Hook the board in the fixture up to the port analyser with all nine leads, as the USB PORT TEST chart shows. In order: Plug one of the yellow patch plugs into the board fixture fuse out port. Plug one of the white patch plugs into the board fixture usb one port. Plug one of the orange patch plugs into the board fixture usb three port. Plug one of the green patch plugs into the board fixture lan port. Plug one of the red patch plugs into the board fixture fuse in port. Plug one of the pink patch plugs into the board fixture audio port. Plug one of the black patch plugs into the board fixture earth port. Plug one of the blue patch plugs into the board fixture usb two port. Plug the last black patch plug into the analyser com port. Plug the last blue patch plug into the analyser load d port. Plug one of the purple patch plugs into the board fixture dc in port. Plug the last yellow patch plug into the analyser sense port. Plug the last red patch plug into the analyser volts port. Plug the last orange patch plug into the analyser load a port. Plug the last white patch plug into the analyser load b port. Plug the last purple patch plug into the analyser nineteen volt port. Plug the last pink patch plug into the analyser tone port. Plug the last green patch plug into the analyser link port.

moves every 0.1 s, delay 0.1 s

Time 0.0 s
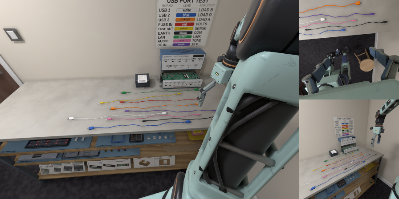C542 R576596357500600500597500523138e535502283

hold
R500497500
R500490500e500491500
R500482500e500482500
R500479500e500478500
R500482500e500479501
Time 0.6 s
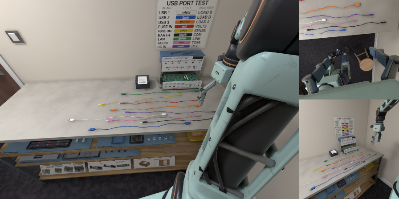C542 R576595357500600500597500523138e535503283

R500487500e500484501
hold
hold
hold
hold
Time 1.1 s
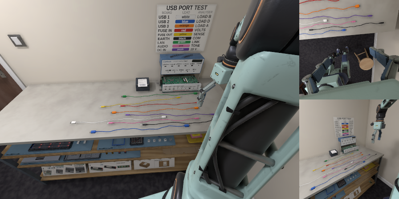C542 R576596357500600500597500523138e535501283

hold
B501499499
B505495496
B511488491
B519481484
B524475479
B529470476
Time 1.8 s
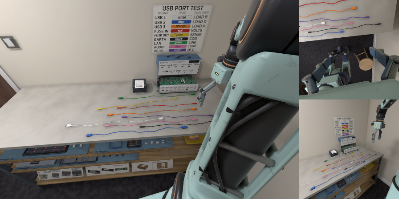C542 R576596357500600500597500523138e535502283

B531467474
B531466473
B530468474
B527471477
B523475480
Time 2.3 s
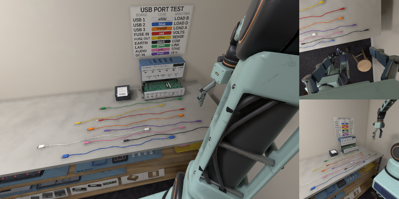C542 R576596357500600500597500523138e535502283

B518481485
B511489491
hold
hold
hold
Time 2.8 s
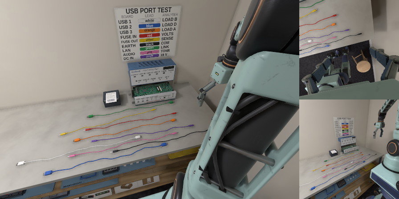C542 R576596357500600500597500523138e535502283

hold
hold
hold
R491508508501506500460
R481518517503514501460
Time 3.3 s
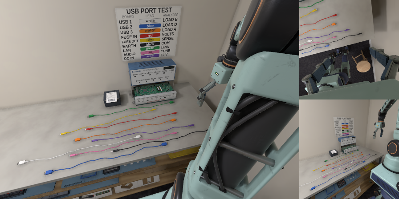C542 R576596357500600500597500523138e535502283

R472526524504519501460
R467530528506523500460
R464532530506525499460
R463533531506525499460
R463533531506525499461
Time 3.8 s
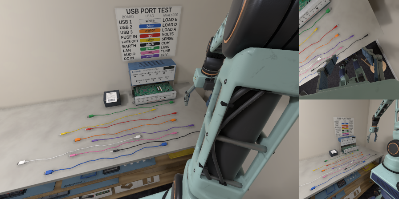C542 R561610370502600507599499486088e534503290

R463533530507525498500
R463533530507525498500
R463532530506525498500
R462533530505525497500
R462533530505525496500
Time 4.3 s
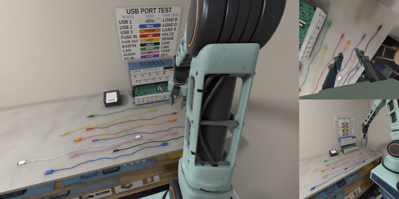C542 R541628387511598515581500442050e526508305

R462534530505526495500
R462534531505525495500
R464534532504521496500
R467533531503517497500
R474531528502511498500
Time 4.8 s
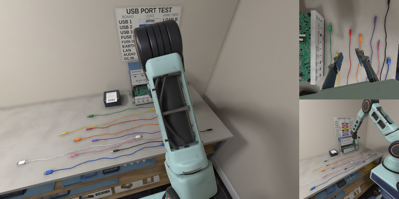C542 R519648405527596512544499410050e501530329

R481526523501506499500
R488518517
R492512512
R496507506
R498503503
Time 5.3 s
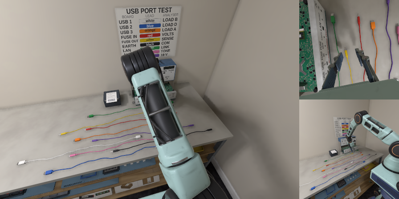C542 R511659415529595511536499407050e496542336

R500501501501500500500
hold
hold
hold
R500500501500500500470
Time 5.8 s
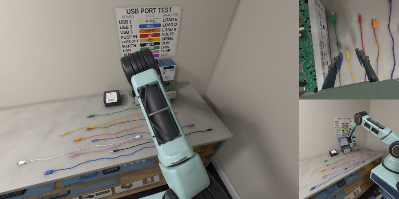C542 R511660416529595512536500407049e495543336

R500502502
R501504503500501500500
R502504503
R502504504500501500500
R501504504500501500500
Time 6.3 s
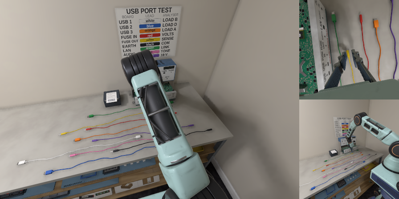C542 R511661417529595511536500407019e495544337

R501504503500501500500
R501504503500501500500
R502504504500502500500
R501505503
R500505501
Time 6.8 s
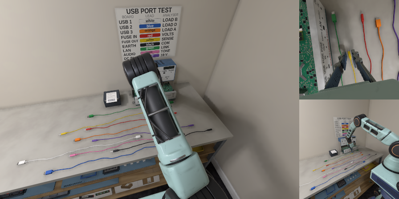C542 R512663419530595510533500406020e496547339

R499506500
R500506500
R500506500
R500505500
R500506500
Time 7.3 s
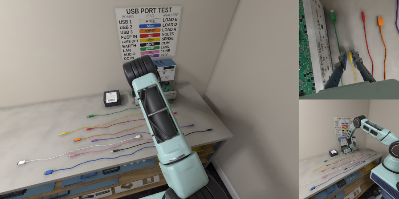C542 R512666419530595510533500406020e495549340

R500506500
R500506500
R500500500
hold
hold
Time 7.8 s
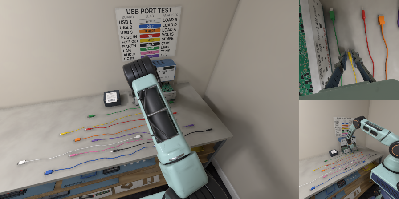C542 R512668419530595510533500406020e495550341

hold
hold
hold
R496500498
R492500496500500500480
R493500497
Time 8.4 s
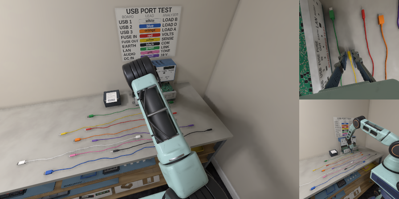C542 R511668419530595510533500406019e495550340

hold
hold
hold
hold
hold
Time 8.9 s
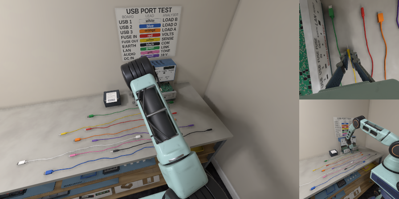C542 R510668418530595510533500406009e494550340

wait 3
R500485500500499500500
R501469500500497500500
R504463499500489500500
R507469498500480500500
R508481499500475500500
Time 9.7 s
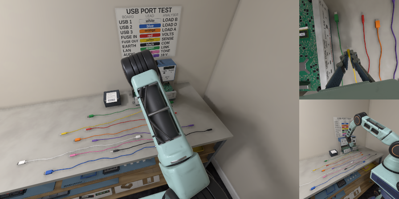C542 R510657418529595513540500409009e496542336

R508491499499474500500
R508498499499474500500
R508499499500474500500
R508498498500474500500
R508498498500474501500
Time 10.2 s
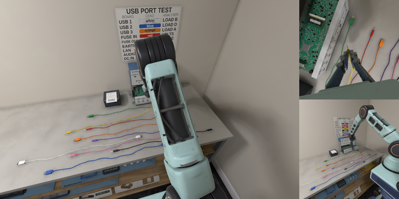C542 R515652417520595525578500438009e506531331

R508499498500474501500
R508499498500474500500
R508498498500474500500
R508499498500474501500
R508501501500474501500
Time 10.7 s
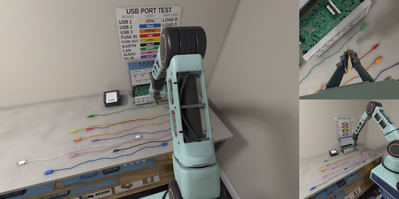C542 R519651416506595531599500483009e523526330

R507506504500475500500
R503514509500481500500
R499519513500488501500
R498517513500494500500
R499511510
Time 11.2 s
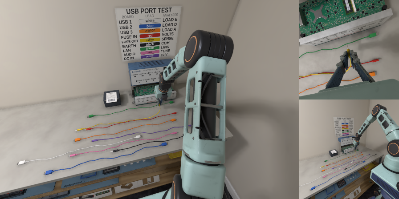C542 R521656419493595530598501522009e539531334

R498505507
R498502505
R499500504
hold
R500500501
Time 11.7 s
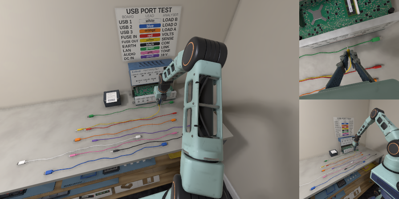C542 R521659423493595531597500523009e539535337

hold
hold
hold
R499500505
R498500510
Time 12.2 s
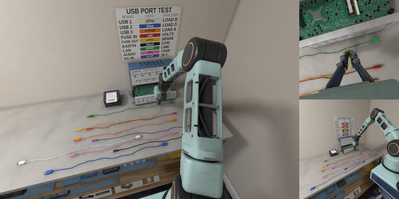C542 R521659424493595531597500523009e538535338

R498500510
R498500507
R499499505
R499500505
R499500504
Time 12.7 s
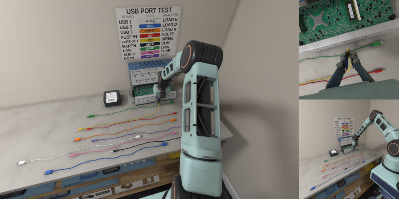C542 R520659428493595530597500523009e538538340

R499500503
hold
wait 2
R500500501
R500500502
R500500504
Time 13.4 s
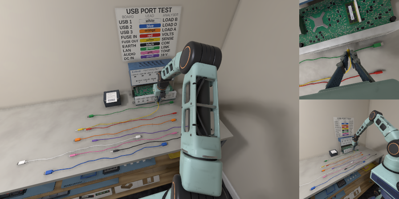C542 R520659429493595531597500523009e538539340

R499499505
R498500505
R498500506
R499499507
R499499507
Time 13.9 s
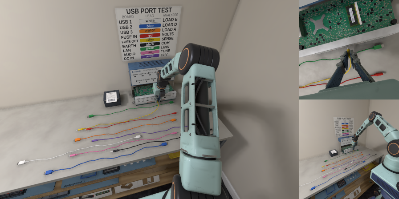C542 R519659432493595530597500523009e537541342

R498499508
R498499508502500500500
R498499509
R498499511503500501500
R497498512
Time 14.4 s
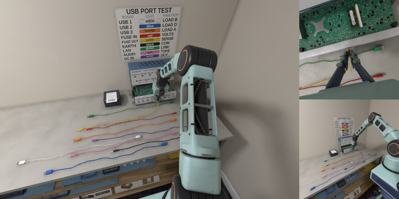C542 R519659434493595530597500523009e537542343

R497498511
R498498509
hold
hold
R499499503502500500500
R500500499501500500500
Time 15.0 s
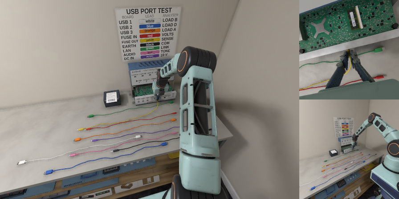C542 R518660435493595530597500523009e537543343

R500500498
hold
hold
R500500498499500500510
R500500498499500500508
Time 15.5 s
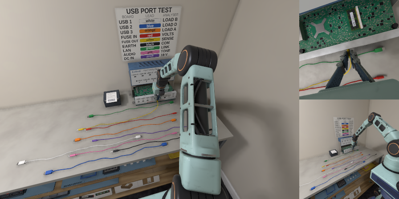C542 R519660434493595531597500523009e537542342

hold
hold
R500492497
R500479492500502500500
R496473481500509500500
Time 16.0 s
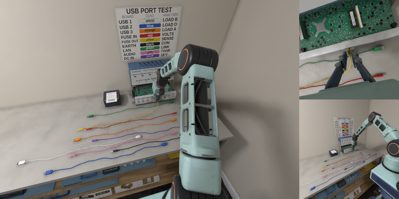C542 R519657433493595530597500523017e537541342

R489478467500518500500
R483487460500525500532e463468473
R481496459499527499500e457476476
R482502460499528499500
R481503461499528499500
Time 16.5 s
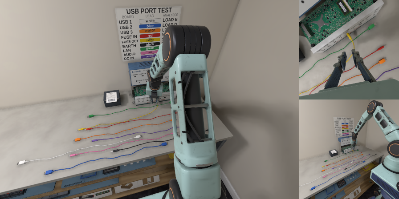C542 R511649414505595531599501484028e522526330

R480503460499528500500
R481503460499528500500
R482503461499527499500
R481503460499528499500
R480503461500528500500
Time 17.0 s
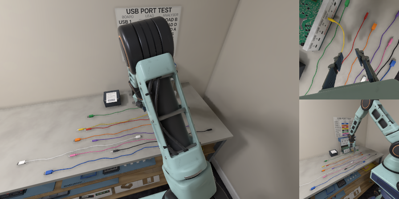C542 R500651393519595524577500437049e500521317

R480503461500528500500
R480504459499528499500
R480506458499528499500
R481512460499524500500
R484519466499516500500
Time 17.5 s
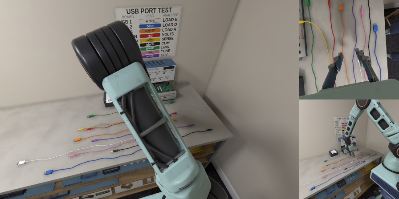C542 R489653371529595512535501406049e485521307

R488521475499509500500
R493519484e492507502
R496512492
R498506497
R499503499
